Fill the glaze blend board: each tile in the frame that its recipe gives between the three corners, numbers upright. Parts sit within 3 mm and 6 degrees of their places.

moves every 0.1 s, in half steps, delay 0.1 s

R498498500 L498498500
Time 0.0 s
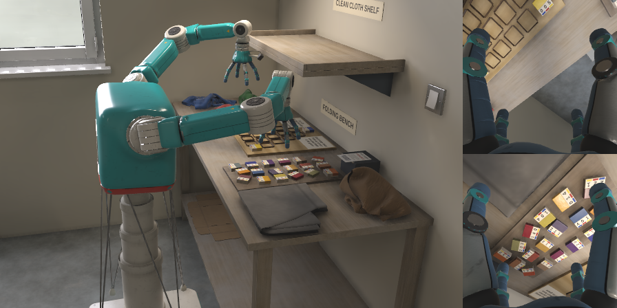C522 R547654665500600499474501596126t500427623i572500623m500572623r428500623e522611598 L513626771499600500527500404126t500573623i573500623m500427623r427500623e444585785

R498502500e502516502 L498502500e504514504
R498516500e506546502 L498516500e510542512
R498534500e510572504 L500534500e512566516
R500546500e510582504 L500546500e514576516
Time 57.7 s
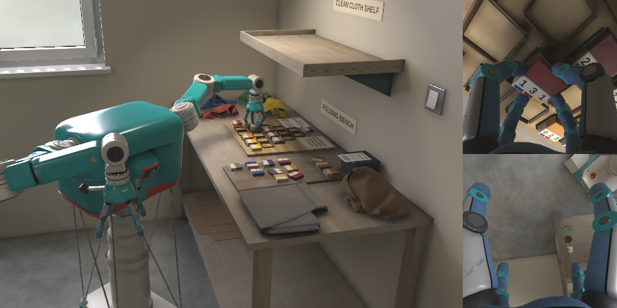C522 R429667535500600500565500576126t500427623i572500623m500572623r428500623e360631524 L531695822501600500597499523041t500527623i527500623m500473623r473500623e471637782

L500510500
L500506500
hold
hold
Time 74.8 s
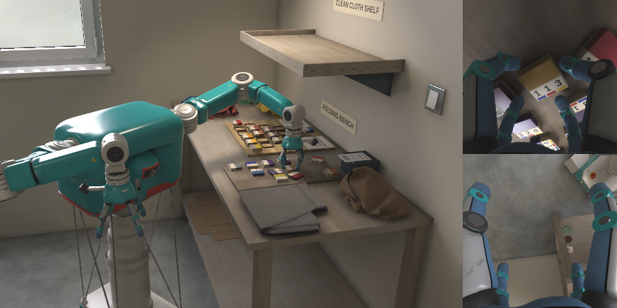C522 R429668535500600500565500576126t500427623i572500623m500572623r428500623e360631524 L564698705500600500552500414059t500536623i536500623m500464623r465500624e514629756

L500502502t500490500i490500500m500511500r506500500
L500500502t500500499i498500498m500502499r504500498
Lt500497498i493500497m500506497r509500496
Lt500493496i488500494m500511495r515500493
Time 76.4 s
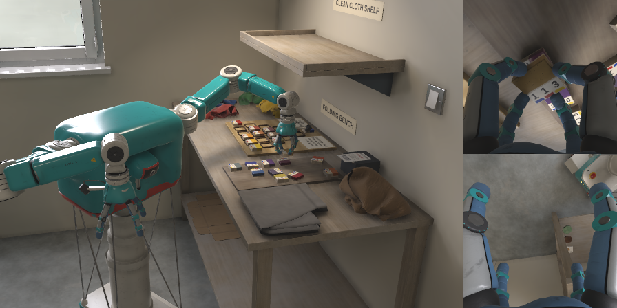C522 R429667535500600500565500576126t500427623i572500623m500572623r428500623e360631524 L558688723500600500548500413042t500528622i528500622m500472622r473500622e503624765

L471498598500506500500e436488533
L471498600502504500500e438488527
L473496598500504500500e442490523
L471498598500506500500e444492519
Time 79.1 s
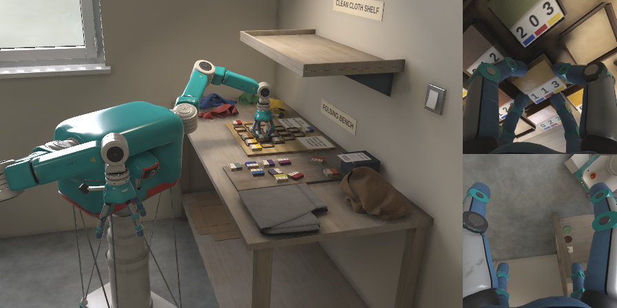C522 R429667535500600500565500576126t500427623i572500623m500572623r428500623e360631524 L539696788500600500536500407042t500528622i528500622m500472622r473500623e471621778

L498502500i489502496m501510496r512502496
Li489502497r512502496
Li489502497r512502496
Li489502497r512502496
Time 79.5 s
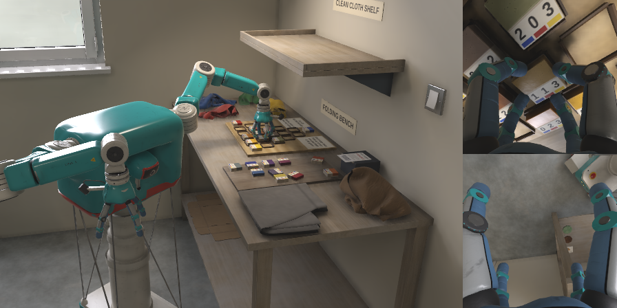C522 R429667535500600500565500576126t500427623i572500623m500572623r428500623e360631524 L539697788500600500536500407042t500528622i528500622m500472622r473500623e471623779

Lt500495499i492502498m500507498r509502497
L500498502t500498499i497501499m500503499r503501499
Lt500501500i501500500m500499500r499500500
Lt500502500i502500500m500498500r498500500
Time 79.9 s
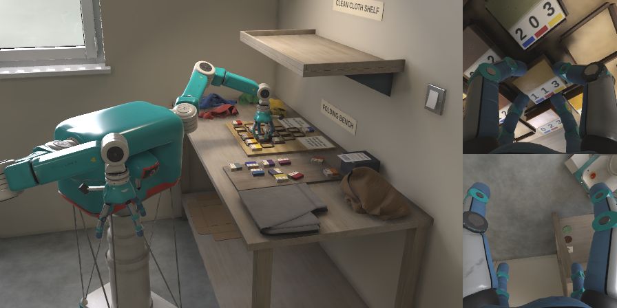C522 R429667535500600500565500576126t500427623i572500623m500572623r428500623e360631524 L539697788500600500536500407043t500528622i529500622m500472622r472500623e471623779

L500494500t500503500i503500500m500497500r497500500
L500482500r498500500
L500472498t500501500m500499500
L508466486t500501500i502500500m500498500r497500500
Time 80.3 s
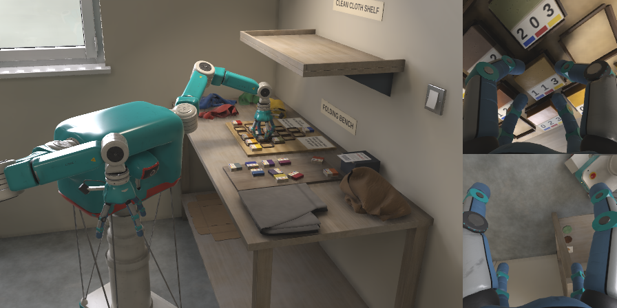C522 R429667535500600500565500576126t500427623i572500623m500572623r428500623e360631524 L539695788500600500536500407049t500531622i531500623m500469622r469500623e470622779

L518464470t500502501m500498501
L533472448500502500500
L545482432500504500500i501500501m500498501
L553492423500504500500t500501500r499500500
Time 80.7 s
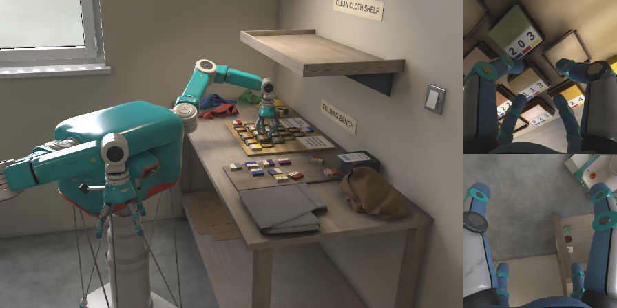C522 R429667535500600500565500576126t500427623i572500623m500572623r428500623e360631524 L546689777500600500535500406053t500533623i533500623m500467623r467500623e475620777

L557496417500504500500e560510485
L557496413500506500500e564514481
L559496413e566514477
L557498415500504500500
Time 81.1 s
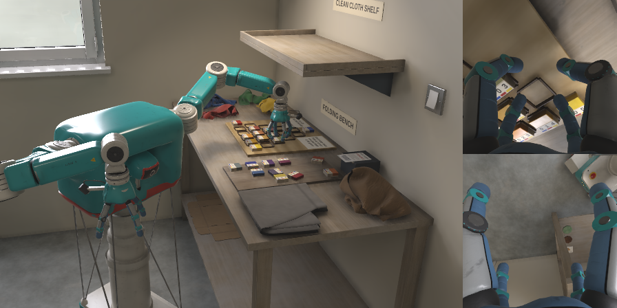C522 R429668535500600500565500576126t500427623i572500623m500572623r428500623e360631524 L558688761500600500532500405054t500534623i534500624m500467623r466500623e486622774

L557498415500506500500
L557498415500506500500
L557498415
L557498415500504498500
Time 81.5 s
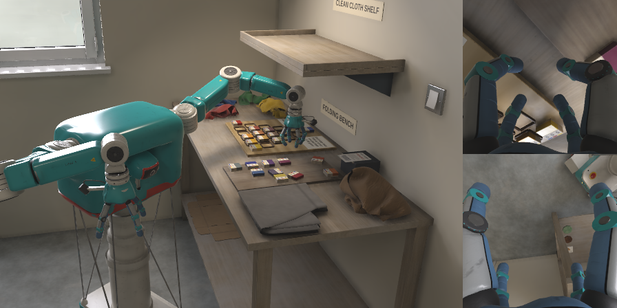C522 R429668535500600500565500576126t500427623i572500623m500572623r428500623e360631524 L571688742500600500528500404054t500534623i534500624m500466623r466500623e501625766

L557496415500506498500
L557496415
L557498415500504500500
L557498415500506500500
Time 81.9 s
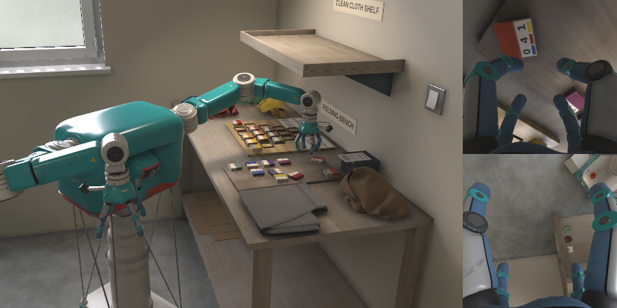C522 R429668535500600500565500576126t500427623i572500623m500572623r428500623e360631524 L584688723500600500526500403054t500534623i534500624m500466623r466500623e516629754

L555496417500506500500e553514413
L553498421
L549498427500504498500
L539504442
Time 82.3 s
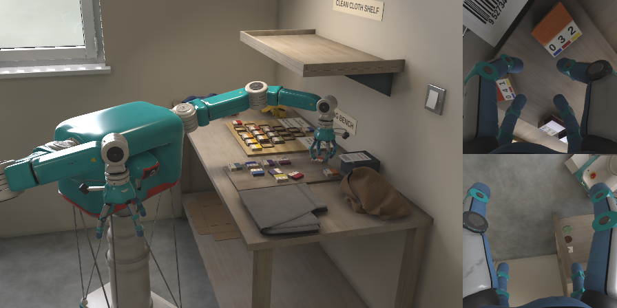C522 R429668535500600500565500576126t500427623i572500623m500572623r428500623e360631524 L596689704499600500522500402054t500534623i534500624m500466623r466500623e528633734

L526508460
L516510476500502500500i502500500
L512516486
Li509500501
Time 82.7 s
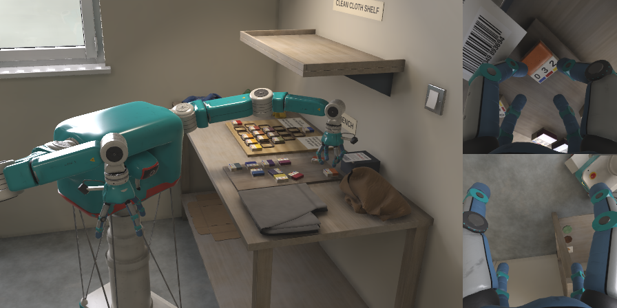C522 R429667535501600500565500576126t500427623i572500623m500572623r428500623e360631524 L601690696500600500520500402054t500534623i526500622m500466623r466500623e533637720

L504508502i513500502
Li516500502
Li518500502
L504508504i520500502
L506520506i521500502
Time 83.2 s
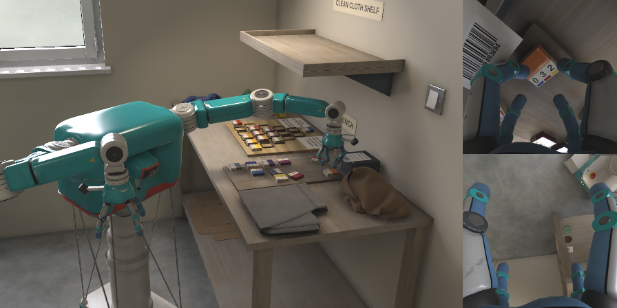C522 R429668535501600500565500576126t500427623i572500623m500572623r428500623e360631524 L602691695500600500520500402054t500534623i524500621m500466623r466500623e533637719

L508534506i523500502
L510546508500500502500i525500502
L512552510t500496500i510500503m500504500r504500500
L512550512t500490500i504500503m500505500r510500500
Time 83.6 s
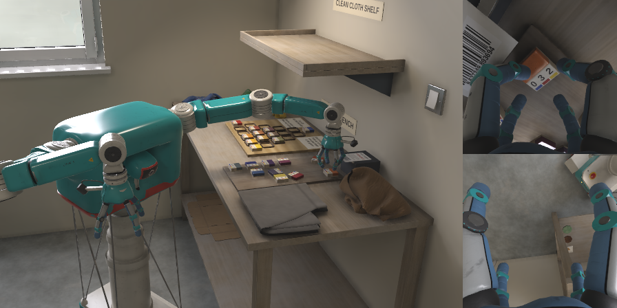C522 R428667535501600500565499576126t500427623i572500623m500572623r428500623e360631524 L601693694503600500520499402054t500534623i523500621m500466623r466500623e533638720

L512546516i503500503
L510538518t500495500i507500503m500505500r504500500
L508532518t500498500m500505500r503500500
Lt500499500m500505500
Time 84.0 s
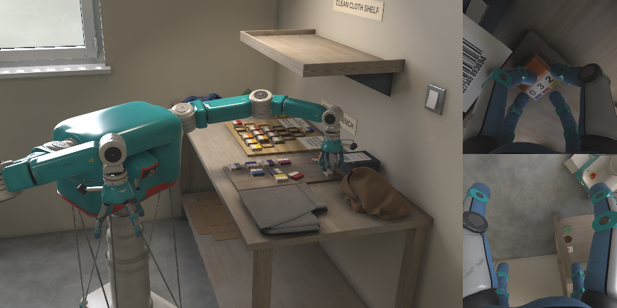C522 R428668534501600500565499576126t500427623i572500623m500572623r428500623e360632524 L602696694506600500520499402040t500525623i514500621m500471623r475500623e533639722

Li513500502
Lt500504500i520500502m500497500r496500500
Lt500510500i530500502m500490500r490500500
Li534500502
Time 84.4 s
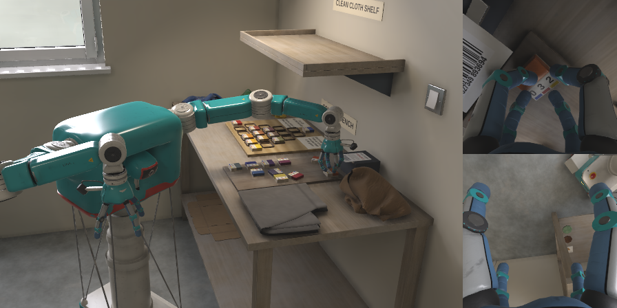C522 R428668535501600500565499576126t500427623i572500623m500572623r428500623e360632524 L602696694506600500520499402036t500525623i513500620m500475623r475500623e533639721

Li536500501
Li537500500
Li538500499
L512522520i533500497
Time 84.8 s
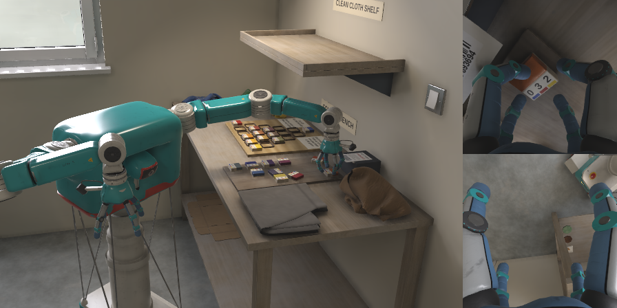C522 R428667535501600500565499576126t500427623i572500623m500572623r428500623e360632524 L601697693506600500519499402055t500534623i527500622m500466623r466500623e533639722

L508506516500498514500
L512492514500498516500
L514480514498498514500i517500497
L506470512498498512500i507500499
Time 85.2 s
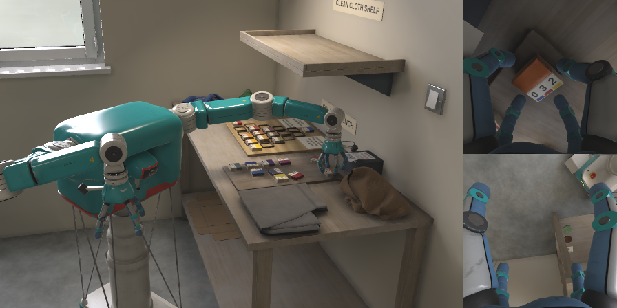C522 R429667535501600500565500576126t500427623i572500623m500572623r428500623e360632524 L603697695502600501520501402055t500534623i547500622m500465623r466500623e534640718

L496474504500500512500i489500502
L496480504500498508500i481500503
L498490504i481500502
hold
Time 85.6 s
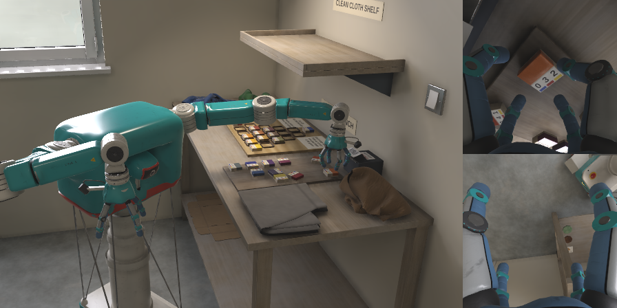C522 R429667534500600500565500576126t500427623i572500623m500572623r428500623e360631524 L603692695495600500520501402055t500534623i547500622m500465623r466500623e535641709

L498496504500500500500
hold
hold
hold
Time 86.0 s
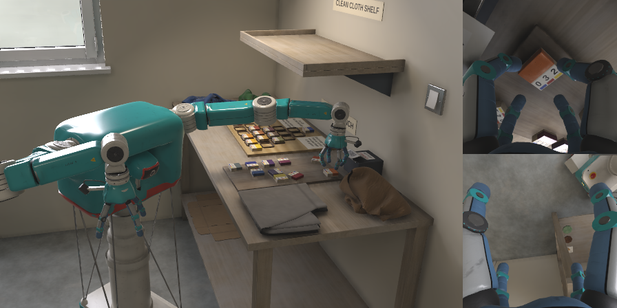C522 R430667535500600500565500576126t500427623i572500623m500572623r428500623e360631524 L603692696494600500521501402055t500534623i535500623m500465623r466500623e535641708

L498504502500500496500i499500500m500501500r501500500
L494512502500500492500
L492516502500500492500i499500500
L492520500500500494500
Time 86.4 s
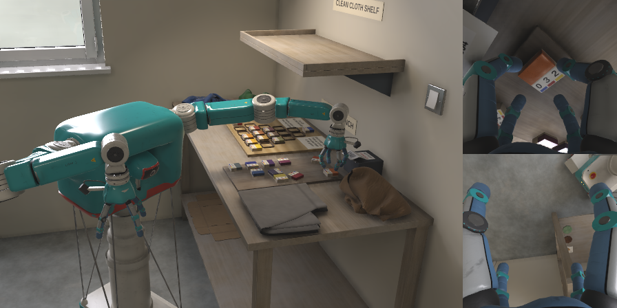C522 R430668535500600500565500576126t500427623i572500623m500572623r428500623e360631524 L603694696497600500521501402055t500534623i535500623m500466623r466500623e534640714

L496520498
L498518502t500496500i496500500m500504500r504500500
L498512502t500492500i492500500m500508500r507500500
L500504500t500496499i494500499m500506499r506500499
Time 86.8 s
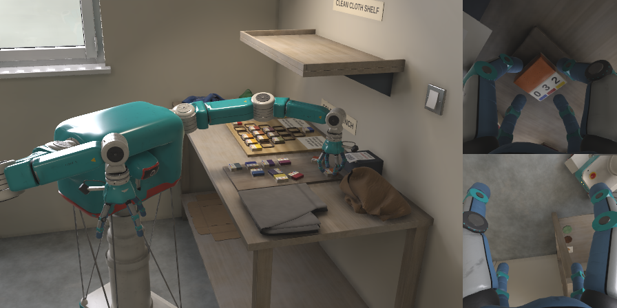C522 R430668535500600500565500576126t500427623i572500623m500572623r428500623e360631524 L602698696500600501521501402054t500533623i534500623m500467623r467500623e534641719

L500500500t500498500i497500500m500502500r502500500
hold
Lt500496499i494500498m500506498r506500498
Lt500491497i488500496m500512496r512500496
L498494502t500489496i484500494m500516494r516500494
L498480502t500490497i485500495m500515495r515500495
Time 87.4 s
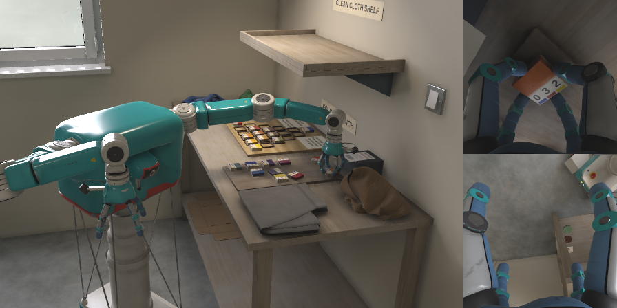C522 R430668535500600500565500576126t500427623i572500623m500572623r428500623e360631524 L602699696500600501521501402043t500528622i528500623m500472622r472500622e534641719

L498464502
L494454508
L488452518
L476458536
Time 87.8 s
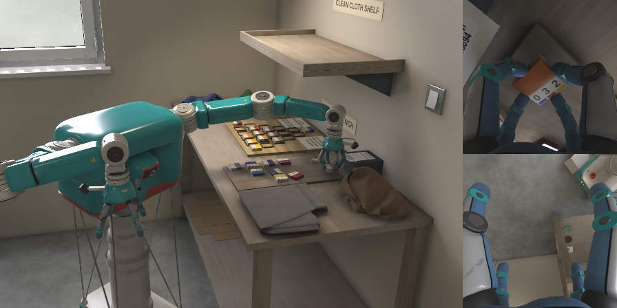C522 R430668535500600500565500576126t500427623i572500623m500572623r428500623e360631524 L602693697500600501521501402041t500527623i527500622m500473622r473500622e533638720

L463468554
L451482571498502500500
L443494583
L439498589500502500500
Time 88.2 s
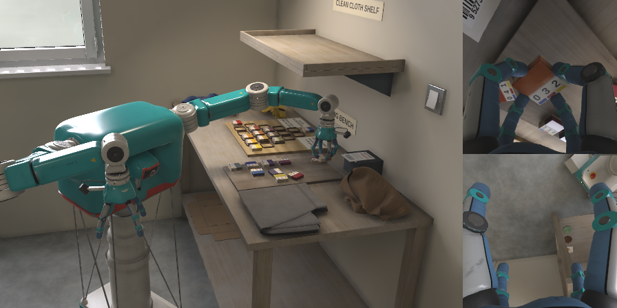C522 R430668535500600500565500576126t500427623i572500623m500572623r428500623e360631524 L595687707500600500520500402041t500527623i527500622m500473622r473500622e528633736

L437498589
L439496589
L441496589500502500500
L439498589
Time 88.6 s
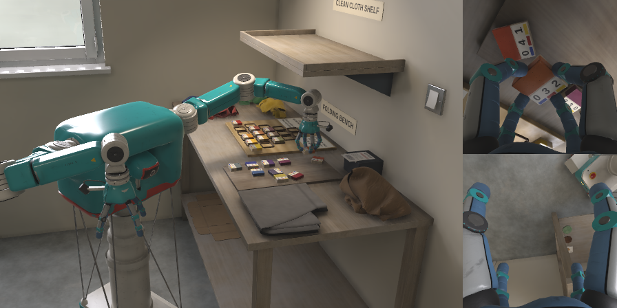C522 R429668535500600500565500576126t500427623i572500623m500572623r428500623e360631524 L581687727500600500519500402041t500527623i527500622m500473622r473500622e514628755

L439498589
L439498589500502502500e431484547
L439498587
L441498587500502500500
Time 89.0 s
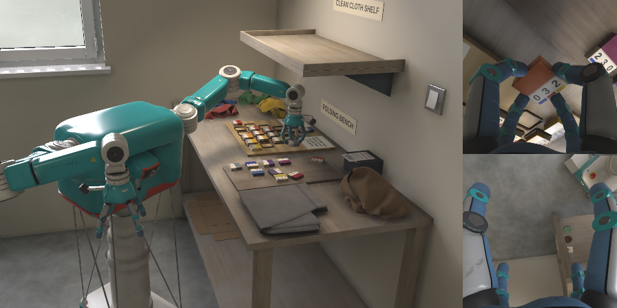C522 R429667535500600500565500576126t500427623i572500623m500572623r428500623e360631524 L568687747500600500518500402041t500527623i527500622m500473622r473500622e499624768

L441498589
L441498589
L441498589500502500500e434498523
L439496589e436502521
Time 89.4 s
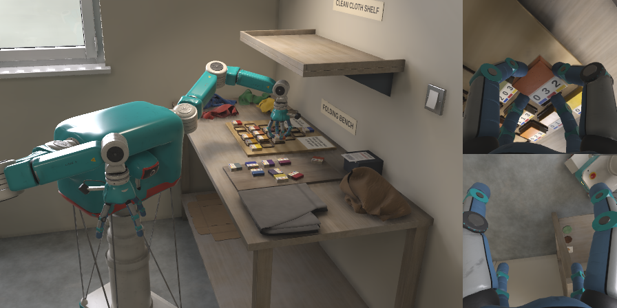C522 R429668535500600500565500576126t500427623i572500623m500572623r428500623e360631524 L554687766500600500517500401041t500527623i527500622m500473622r473500622e484621774

L439496587e442498515
L445498581500502500500e450498511
L453498571e460502510
L465498552e474504506
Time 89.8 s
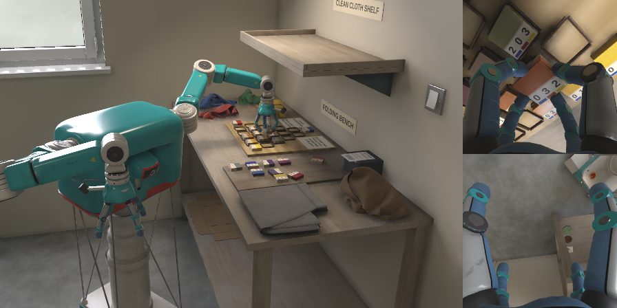C522 R429667535500600500565500576126t500427623i572500623m500572623r428500623e360631524 L541687785500600500515500401041t500527623i527500622m500473622r473500622e470621778

L478498532
L490498514
L496496506
hold
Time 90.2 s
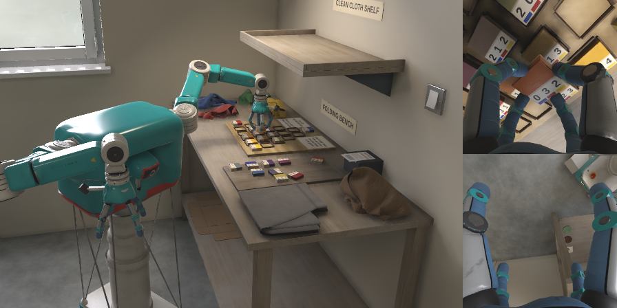C522 R429668535500600500565500576126t500427623i572500623m500572623r428500623e360631524 L536687793500600500515500401041t500527623i527500622m500473622r473500622e466621779

hold
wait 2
L500498498
hold
hold
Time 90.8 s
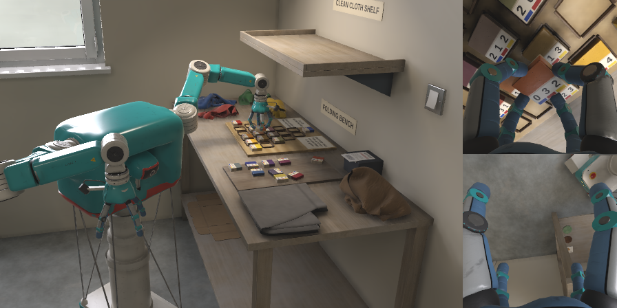C522 R429667535500600500565500576126t500427623i572500623m500572623r428500623e360631524 L536687793500600500515500401041t500527623i527500622m500473622r473500622e466621779

L500498500
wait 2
B500500505
B501500517
B502500531
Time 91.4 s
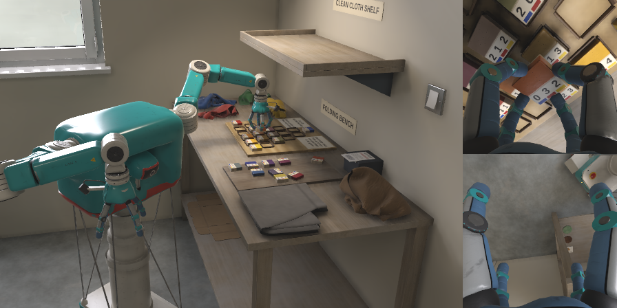C522 R430667535500600500564500577126t500427623i572500623m500572623r428500623e360631524 L536687793500600500515500401041t500527623i527500622m500473622r473500622e466621779

R500496502 L496498504 B502501535
R502498500 B501502524
hold
R496498500 L502496498
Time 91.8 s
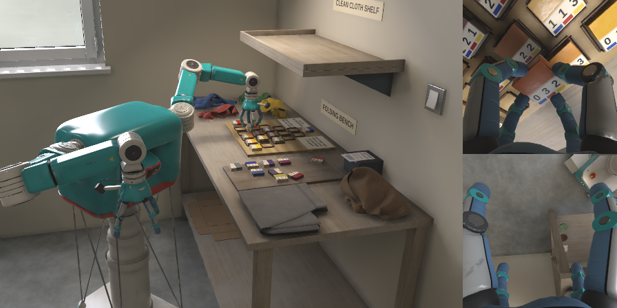C522 R441668536500600500558500582126t500427623i572500623m500572623r428500623e372631520 L525687803500600500523500403041t500527623i527500622m500473622r473500622e456621783

hold
hold
hold
hold
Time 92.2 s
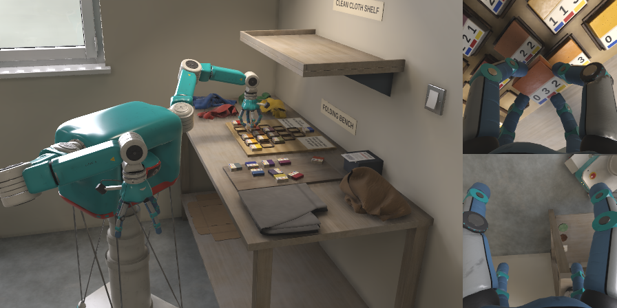C522 R440667537500600500558500582126t500427623i572500623m500572623r428500623e372631520 L525687803500600500523500403041t500527623i527500622m500473622r473500622e456621783

L498498502 B500500500
L488498510
L478498520
L472500528e492478492
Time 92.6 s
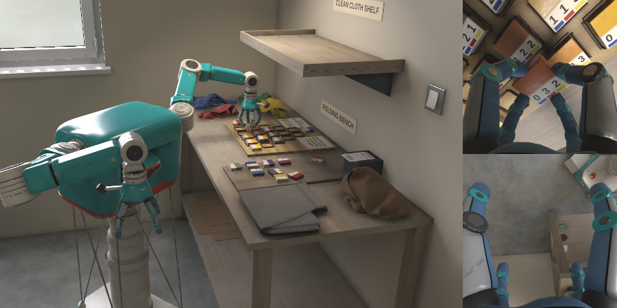C522 R440668536500600500558500582126t500427623i572500623m500572623r428500623e372631520 L524687803500600500523500403041t500527623i527500622m500473622r473500622e455621783

L472504528500502500500e500460484
L478512522e502474488
L486518514
L492520508
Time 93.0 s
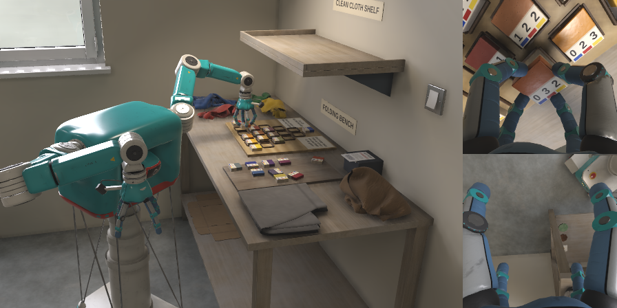C522 R440668536500600500558500582126t500427623i572500623m500572623r428500623e372631520 L518689809500600500523500403041t500527623i527500622m500473622r473500622e454616781

L496516502e506496498
L500508500
L500502500
hold
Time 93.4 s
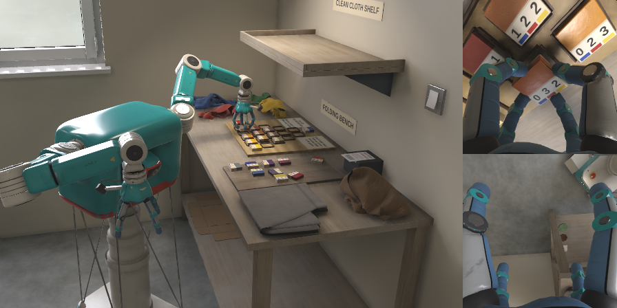C522 R440667536500600500558500582126t500427623i572500623m500572623r428500623e372631520 L517693810500600500523500403041t500527623i527500622m500473622r473500622e455616781

hold
L500502500
L500510500500498500500
L500514500
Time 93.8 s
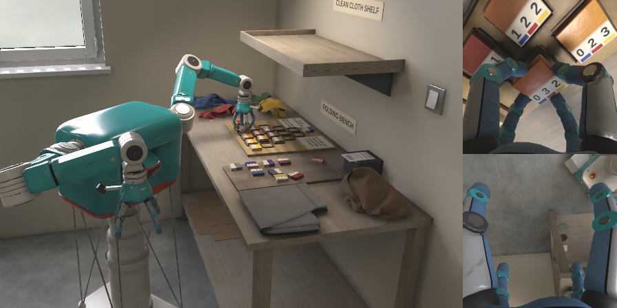C522 R440667536500600500558500582126t500427623i572500623m500572623r428500623e372631520 L517693810500600500523500403041t500527623i527500622m500473622r473500622e455616781

L498514500e510498498
L498512500e512492496
L500508500e512494496
Le508498498
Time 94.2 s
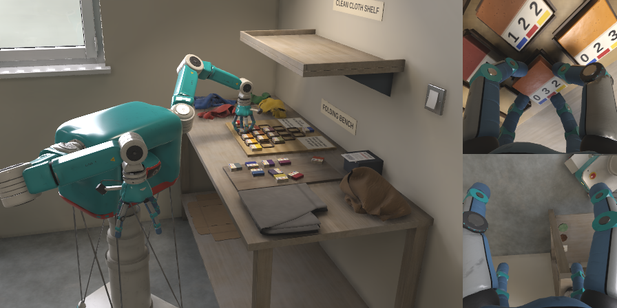C522 R440667537500600500558500582126t500427623i572500623m500572623r428500623e372632520 L517697810500600500523500403041t500527623i527500622m500473622r473500622e458615780

hold
hold
L498498502t500495498i493500498m500507498r507500498
L498500502t500501500i499500500m500501500r501500500
